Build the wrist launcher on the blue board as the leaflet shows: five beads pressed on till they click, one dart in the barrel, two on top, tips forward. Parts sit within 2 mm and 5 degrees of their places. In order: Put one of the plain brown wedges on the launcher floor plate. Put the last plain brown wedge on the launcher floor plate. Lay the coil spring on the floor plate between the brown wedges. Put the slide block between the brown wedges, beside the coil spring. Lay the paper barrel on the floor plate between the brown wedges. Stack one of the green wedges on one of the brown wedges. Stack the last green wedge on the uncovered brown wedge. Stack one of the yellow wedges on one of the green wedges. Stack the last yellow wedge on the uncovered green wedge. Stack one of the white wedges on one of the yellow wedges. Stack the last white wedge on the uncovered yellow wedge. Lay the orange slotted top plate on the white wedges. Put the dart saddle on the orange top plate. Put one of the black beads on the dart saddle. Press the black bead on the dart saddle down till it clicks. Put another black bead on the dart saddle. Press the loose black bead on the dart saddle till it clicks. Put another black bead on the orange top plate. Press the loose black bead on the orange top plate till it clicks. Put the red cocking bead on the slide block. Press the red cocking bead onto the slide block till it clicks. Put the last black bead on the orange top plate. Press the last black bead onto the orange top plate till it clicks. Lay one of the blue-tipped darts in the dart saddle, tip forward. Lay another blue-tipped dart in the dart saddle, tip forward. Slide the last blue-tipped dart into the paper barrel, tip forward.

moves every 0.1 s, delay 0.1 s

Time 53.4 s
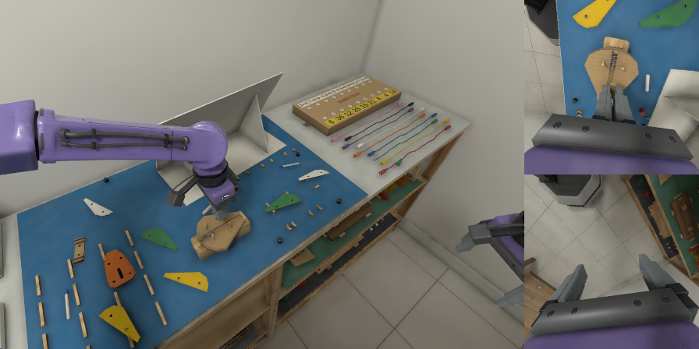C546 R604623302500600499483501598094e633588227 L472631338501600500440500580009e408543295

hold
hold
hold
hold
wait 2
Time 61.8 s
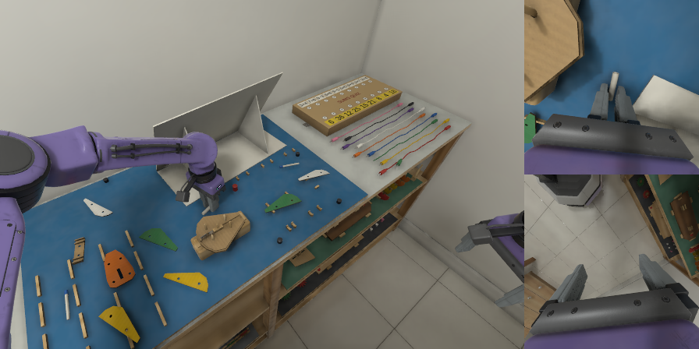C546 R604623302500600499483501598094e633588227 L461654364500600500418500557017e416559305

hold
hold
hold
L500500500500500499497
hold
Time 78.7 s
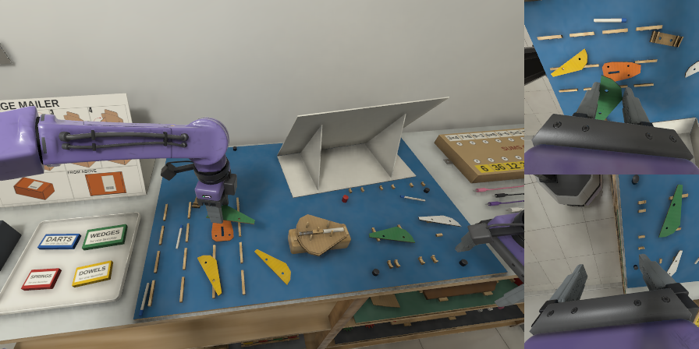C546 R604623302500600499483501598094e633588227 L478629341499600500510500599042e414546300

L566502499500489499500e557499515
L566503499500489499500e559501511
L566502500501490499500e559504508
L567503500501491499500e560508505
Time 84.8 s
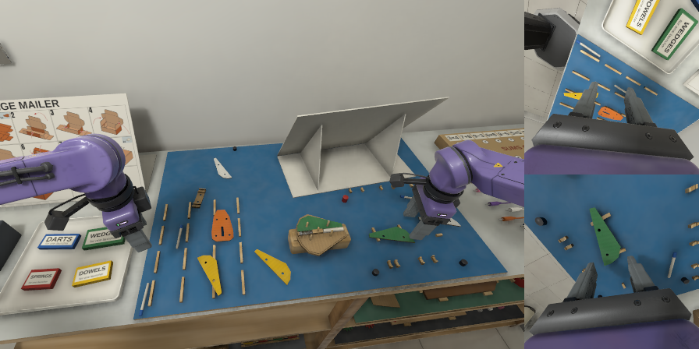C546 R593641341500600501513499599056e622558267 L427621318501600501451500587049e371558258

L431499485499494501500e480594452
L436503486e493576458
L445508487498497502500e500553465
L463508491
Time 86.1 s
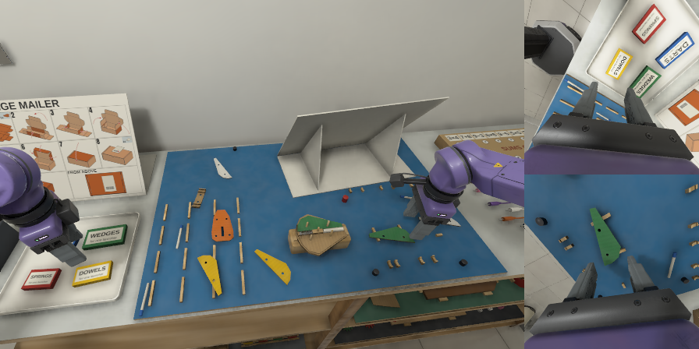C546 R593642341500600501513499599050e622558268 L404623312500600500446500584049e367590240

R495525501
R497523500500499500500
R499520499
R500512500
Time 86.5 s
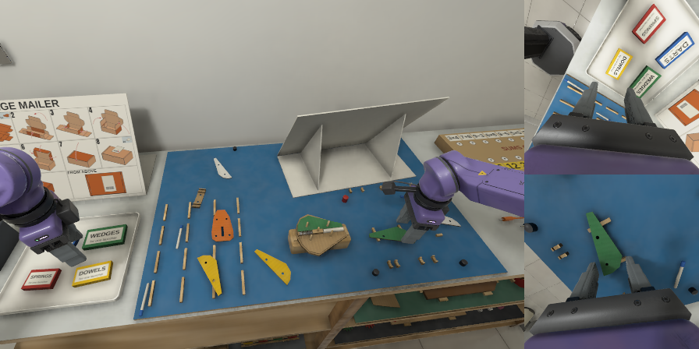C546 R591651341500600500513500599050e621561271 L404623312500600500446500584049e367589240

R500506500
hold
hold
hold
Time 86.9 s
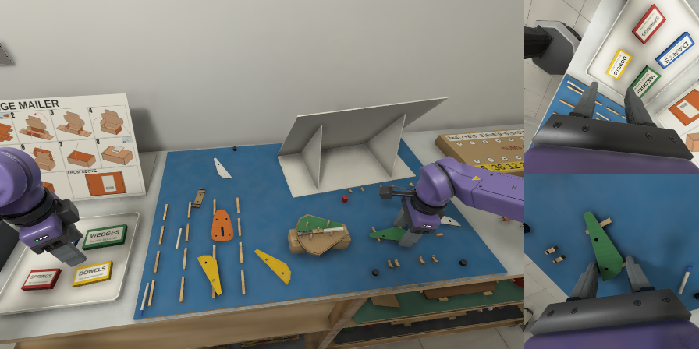C546 R591653341500600501513499599050e621561271 L404623312500600500446500584049e367589240

R500500500500500500483
hold
hold
hold
hold
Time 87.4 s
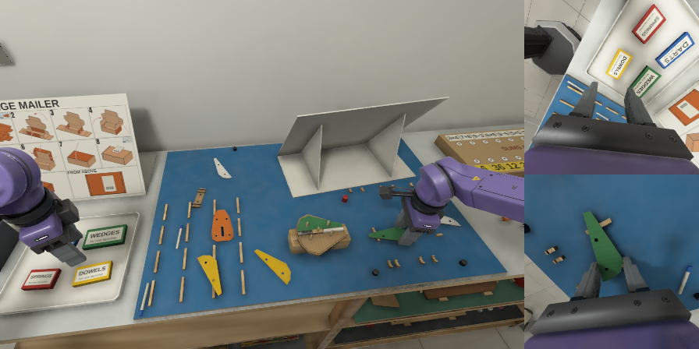C546 R591653341500600501513499599042e621561271 L404623312500600500446500584049e367589240

hold
R500494500
R499485500500502500500
R491469498500511500500
R481458496499523500500
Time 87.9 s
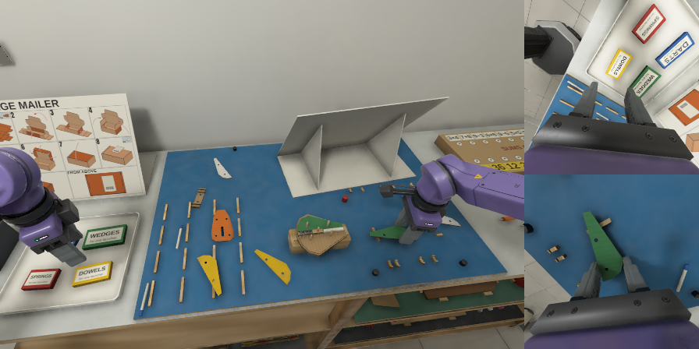C546 R591649341500600501515499599042e621560270 L404623312500600500446500584049e367589240

R472453494499537500500
R467457493499546500500
R465465493500552500500
R464473492500554500500
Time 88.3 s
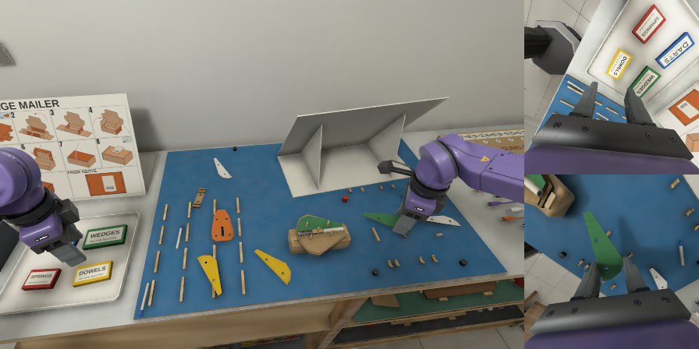C546 R580633339501600501565499576042e620554269 L404623312500600500446500584049e367589240

R463481492500555500500
R463487492499555500500
R462492492499555500500e490498513
R463495492500555500500
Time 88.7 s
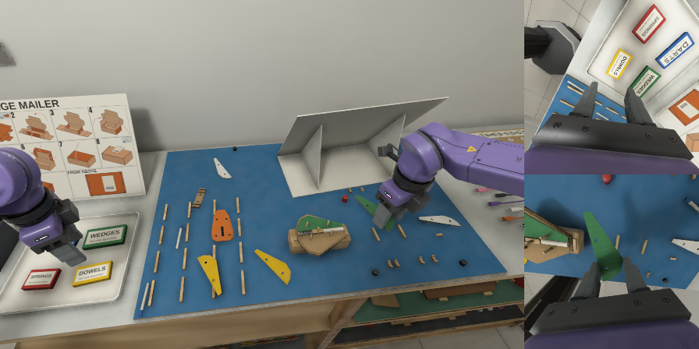C546 R569629336501600500595499530042e617551272 L404623312500600500446500584049e367589240

R463498492500555500500
R463499492500555500500
R462500492500555500500
R461500492500555499500
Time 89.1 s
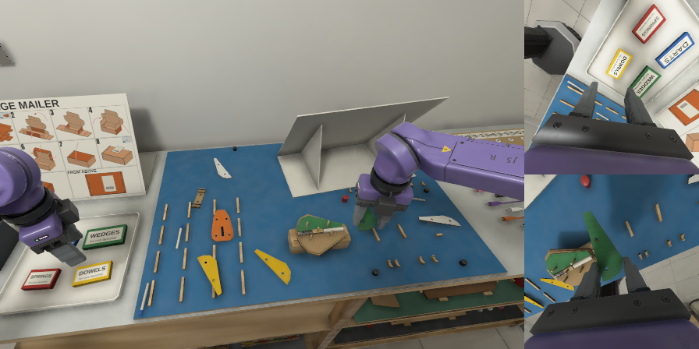C546 R555628333501600499592499460042e613551277 L404623312500600500446500584049e367589240

R459500492500555499500
R457500491500555499500
R454500490501555500500
R452502489501553500500
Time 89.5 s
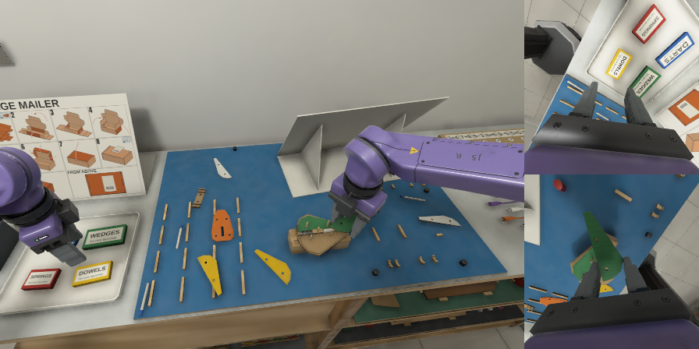C546 R542628331502600499557498418042e606550283 L404623312500600500446500584049e367589240

R455508490501545500500
R463514492500534500500
R477513496500521500500
hold
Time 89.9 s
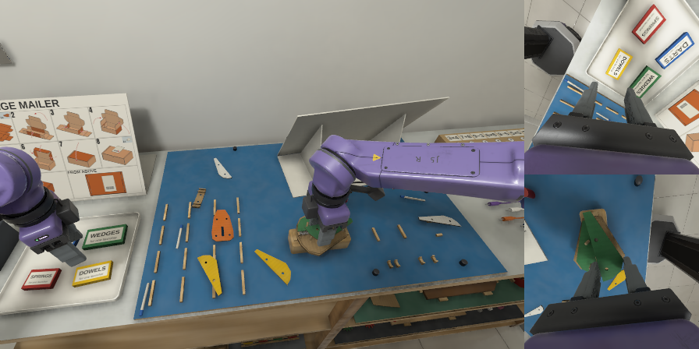C546 R529631328502600498516498401042e598551290 L404623312500600500446500584049e367589240

hold
hold
R500500499
hold
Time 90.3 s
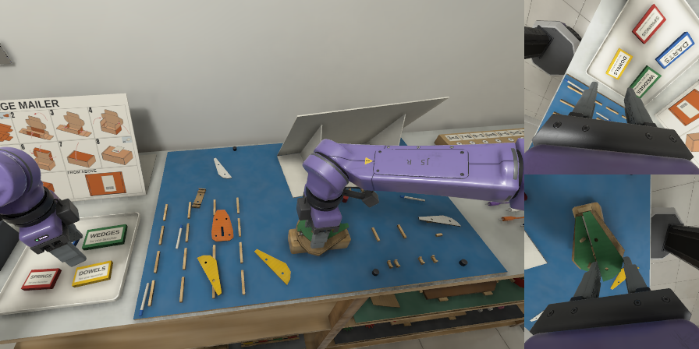C546 R528632328501600499513498401042e598552290 L404623312500600500446500584049e367589240

hold
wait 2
R501505500
R500509500
R500512500
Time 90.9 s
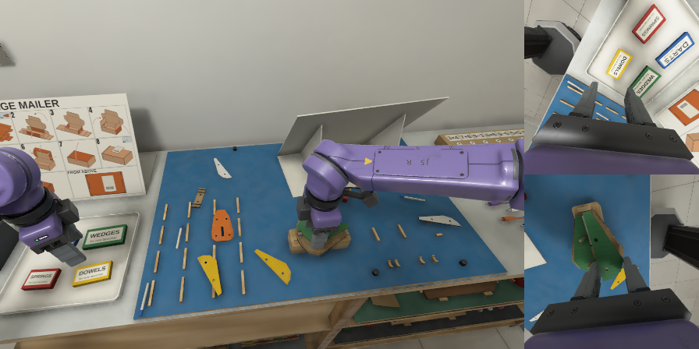C546 R528633327502600499513498401042e598552290 L404623312500600500446500584049e367589240

R500511501
hold
R500504500
hold
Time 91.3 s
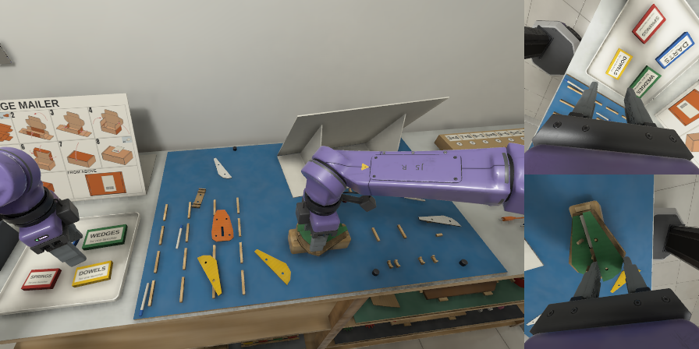C546 R528636328502600499513498401042e597554291 L404623312500600500446500584049e367589240

hold
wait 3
R500504500
R500508500
R500508500
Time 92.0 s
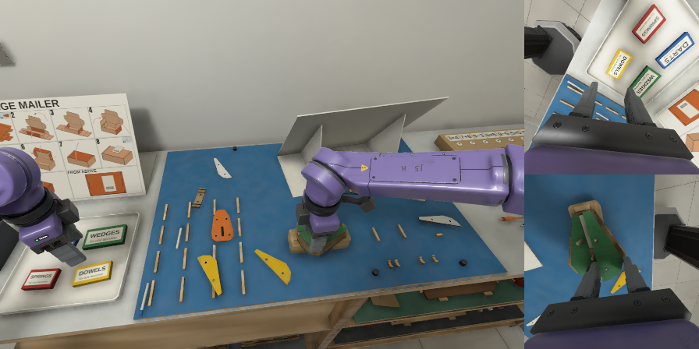C546 R528637328502600498513498401042e597554291 L404623312500600500446500584049e367589240

R500505500500500500510
R500501500500500500507
hold
hold
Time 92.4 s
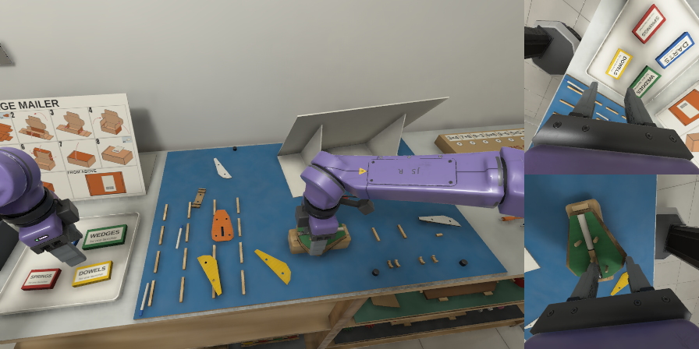C546 R528638328502600498513498401049e597555292 L404623312500600500446500584049e367589240

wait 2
R500492500 L518503502500508499500
R500482500 L536506503500518498500
R500472501 L555511505501532497500
R503467500 L563514506502542496500
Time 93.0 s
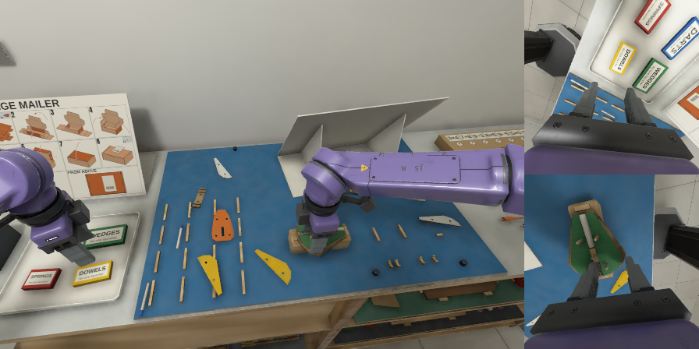C546 R528634328502600499513498401049e598553291 L413625314502600500460501592049e367584244

R519469494500502500500 L566516506503550494500
R538474486500505500500 L565516506504555494500
R556482480500510500500 L564516505505557493500
R566489477500513500500 L566516505506557493500e523464547
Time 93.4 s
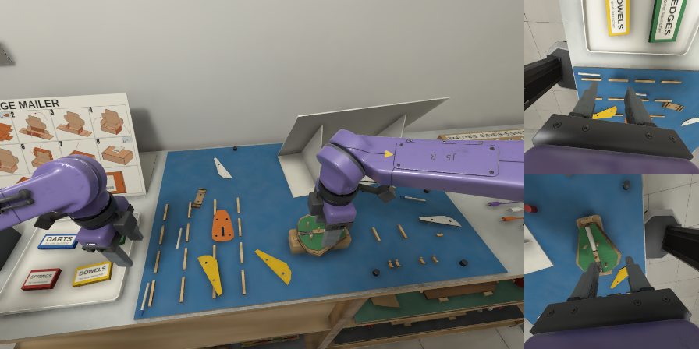C546 R538624324501600499508499400049e607549282 L434630316507600500519499598049e371562258

R570494476500517500500 L568517505507555493500e528474550
R570496475500519500500 L568519506508551493500e533482552
R569496475500521500500 L563521506507542494500e535488550
R569496475500521500500 L555522505505531495500
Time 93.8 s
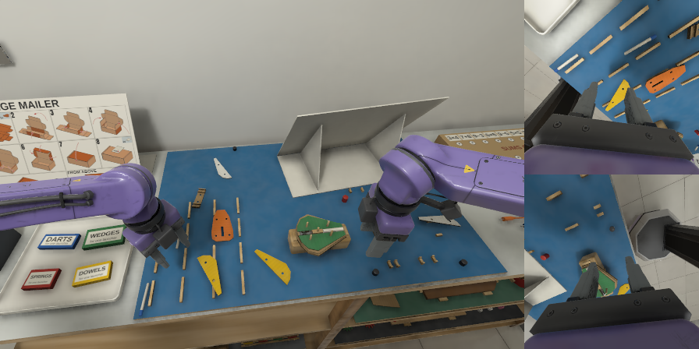C546 R564622316500600500485500401049e623554263 L458638318514599501573489567049e381554276

R569496475500521499500 L537516502503518497500
R569497475500520499500 L520509501
R568497475500518499500
R566498475500516499500
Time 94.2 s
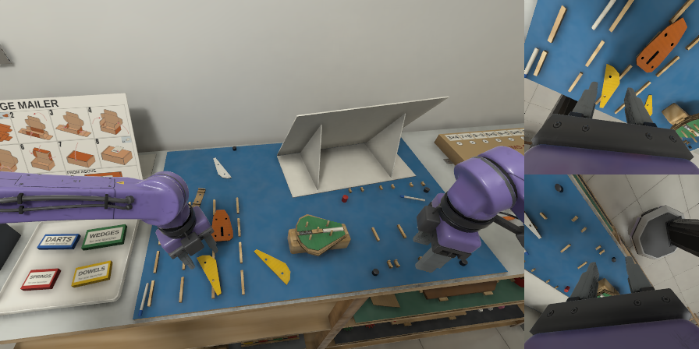C546 R587621308499600501463501407049e633569241 L465641319516599501580486558049e387554284

R561503477499513499500
R552509480499510499500 L500500500
R535509487
R518506493
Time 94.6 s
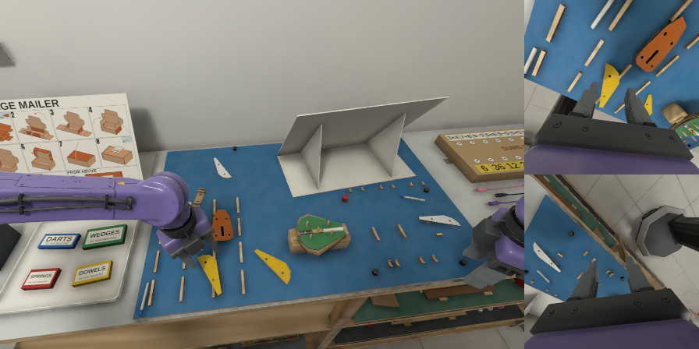C546 R602622303499600501454500411049e633587227 L465641319516599501580486558049e386554284

hold
R501501499499500499500
hold
hold
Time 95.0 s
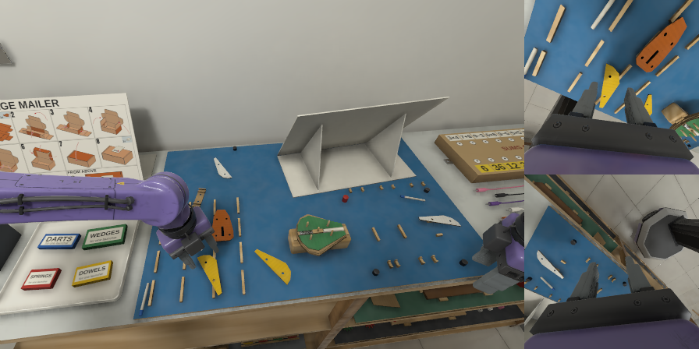C546 R604623302500600500454500411049e633588226 L465641319516599501580486558049e387554284

hold
hold
L500500499
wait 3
L500508502501500499494
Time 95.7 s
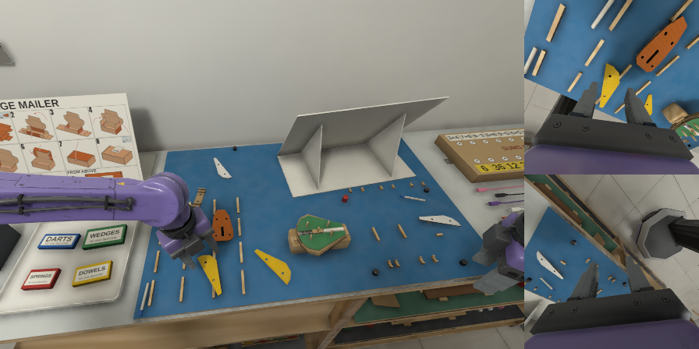C546 R604623302500600500454500411049e633588226 L465641319516599501580486558049e387554284

L499517505
L499525506
L500527505500500499500
L502524503
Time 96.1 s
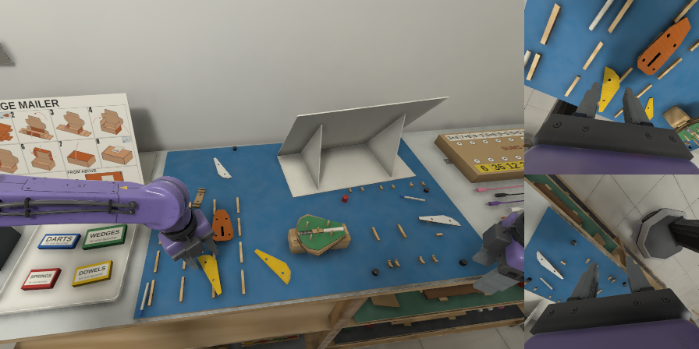C546 R604623302500600500454500411049e633588226 L465646320517599502580485558043e388556286

L503520501
L502513500
hold
hold
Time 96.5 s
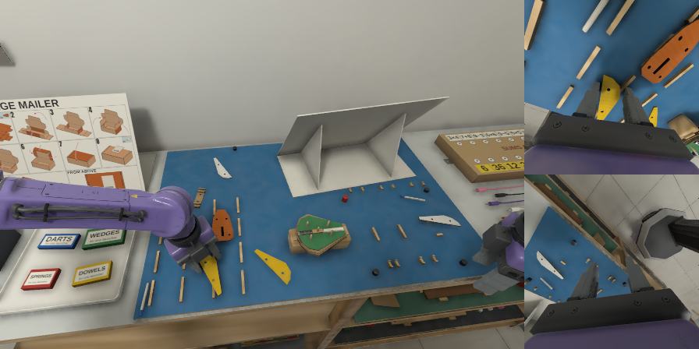C546 R604623302500600500454500411049e633588226 L466653321517598502580485558043e389558288

hold
hold
L500501500
hold
L500501500500500500483
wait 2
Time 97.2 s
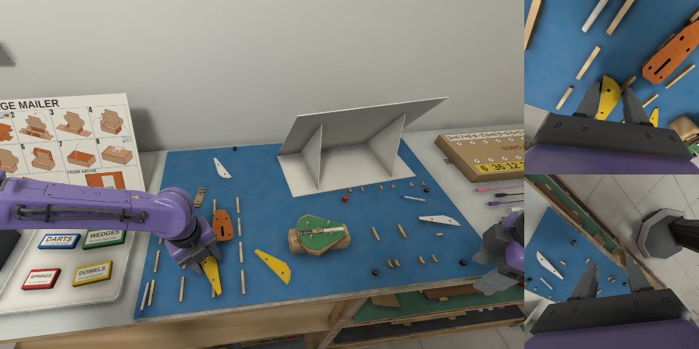C546 R604623302500600500454500411049e633588226 L465653321517599502580485558035e390558289

hold
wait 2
L499493500e493502495
L500485500e494499494
L507468503500496500500
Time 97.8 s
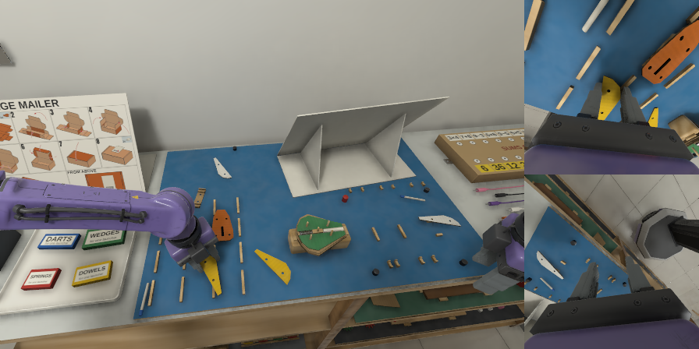C546 R604623302500600500454500411049e633588226 L465651320517598502580485558035e388558287

L518455506499491501500
L531448510498483502500
R501500500 L541450513496477503500
L551460516496471504500
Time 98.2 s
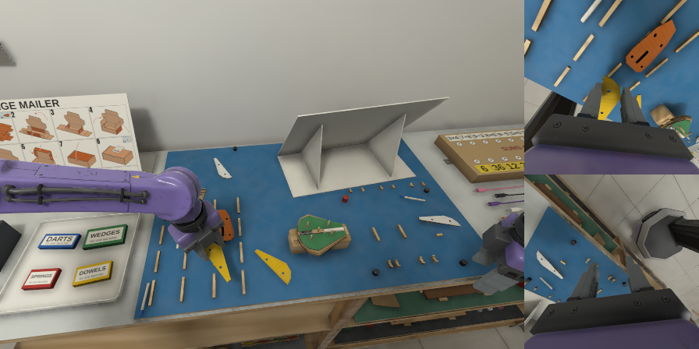C546 R604623302500600500454500411049e633588226 L473636323515599503570487570035e395548289

L558470518496467504500e564468522
L563482519497465504500e572475522
L566491519498464503500e576483519
L567497520498464503500e579489515
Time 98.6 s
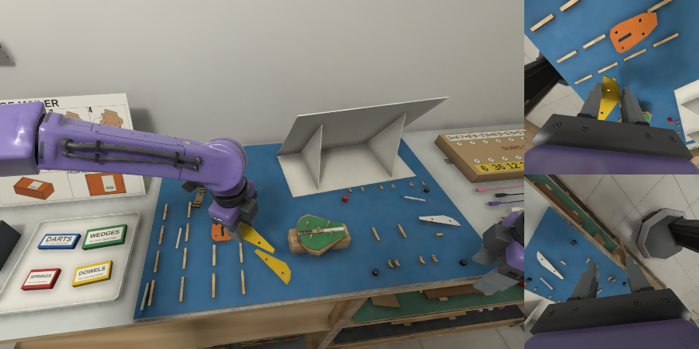C546 R604623302500600500454500411049e633588226 L496628330508600503533494594035e418539297

L567500520499465503500e580497511
L567501520499467503500e578505507
L565503520500471502500e574512503
L555508517501478501500e562518502
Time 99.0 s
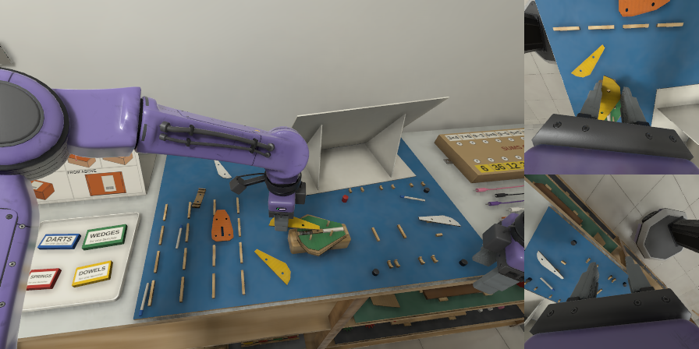C546 R604623302500600500454500411049e633588226 L515628336503600504500496600035e445539300

L542514513501485501500
L525513508501491500500
hold
hold
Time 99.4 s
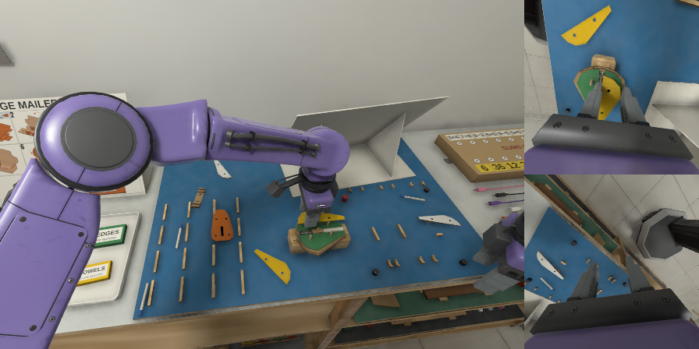C546 R603623302500600500454500411049e633588226 L527631340501600504486496599035e457544300

hold
hold
hold
hold
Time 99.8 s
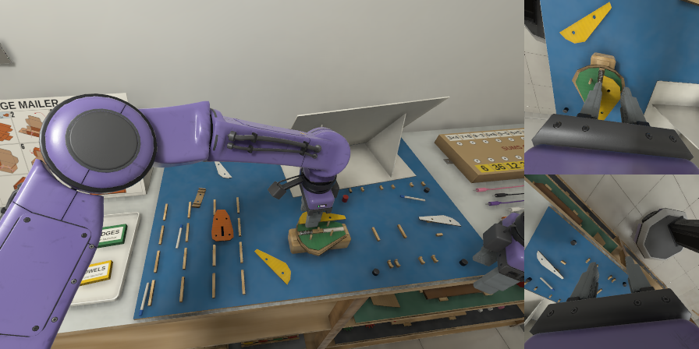C546 R604623302500600500454500411049e633588226 L527631340502600505486496599035e457544301

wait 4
L499500501
hold
hold
hold
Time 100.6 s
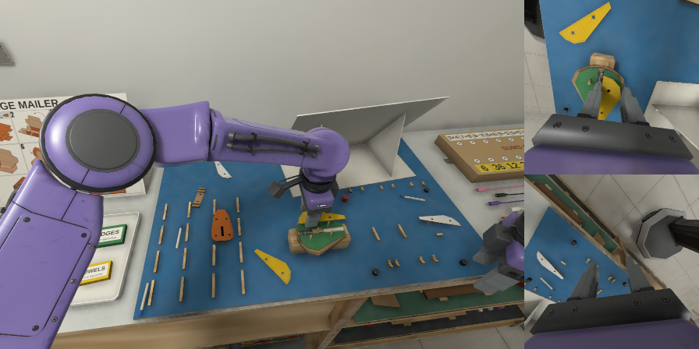C546 R604623302500600500454500411049e633588226 L526631340502600505486496599035e457544301

hold
L500505500501501500500
L501510501
L501514501
L501512501
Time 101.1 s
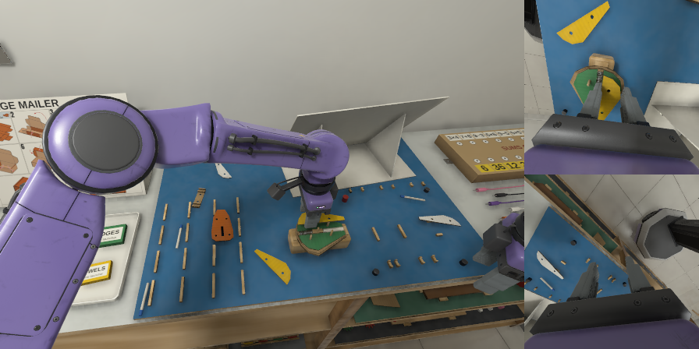C546 R604623302500600500454500411049e633588226 L527634341502600505487495599035e458545301

L500508500
hold
hold
hold
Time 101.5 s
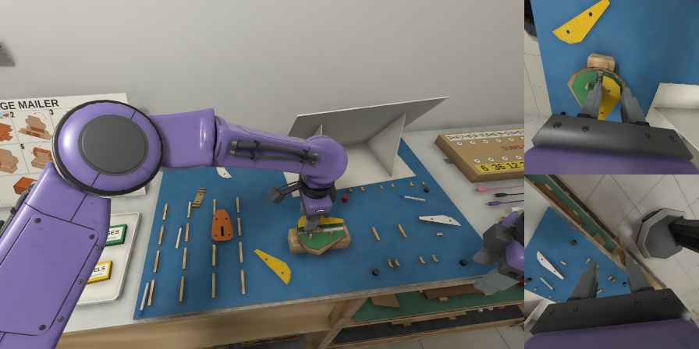C546 R604623302500600500454500411049e633588226 L527636341502600506487495599035e458546301

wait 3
L500504500
L500507500
L500507500
L500504500500501500510
L499501500500501500507
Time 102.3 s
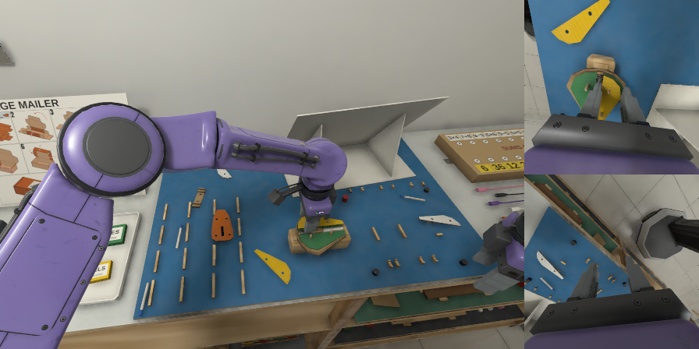C546 R604623302500600500454500411049e633588226 L527638341502600505487495599035e459547302

hold
hold
hold
hold
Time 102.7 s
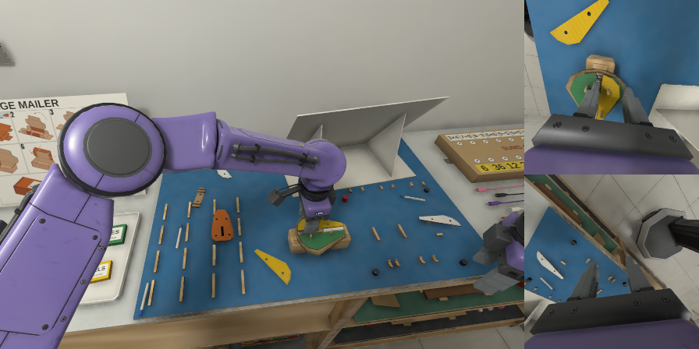C546 R604623302500600500454500411049e633588226 L527638341502600505488495599042e459547302

L500489499
L499479497500501500500
L492474486500509500500
L485479472499520501500e474480497
L478489461499534502500e467484500
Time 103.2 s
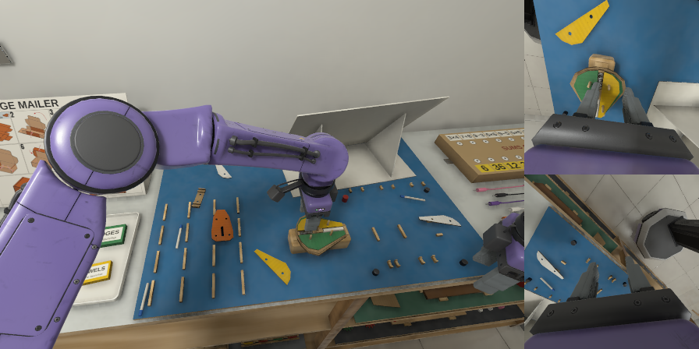C546 R603623302500600500454500411049e633588226 L525631337502600505496495600042e454542300

L475498455498544503507e465492503
L475510455497551503500e467502506
L476520457497552503500e472511509
L480532464497545502500
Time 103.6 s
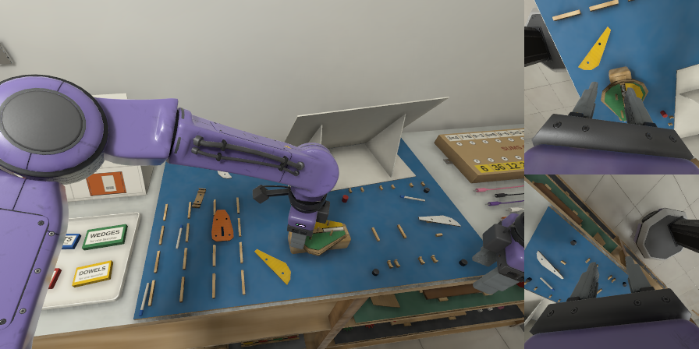C546 R604623302500600500454500411049e633588226 L518632324501600503541497591049e444541302

L484537471498534502500
L490530482498520501500
hold
hold
